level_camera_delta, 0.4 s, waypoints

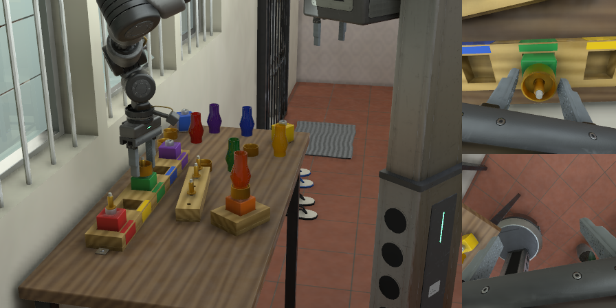R 321 454 2159, 0 100 0, 76 0 65, 110. L -220 625 1494, 0 100 0, -47 0 -88, 55. Base. Camera 1511, 0 37 93, 100 1 0

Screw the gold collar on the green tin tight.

R500500500 L500501500500441500481 B500500499
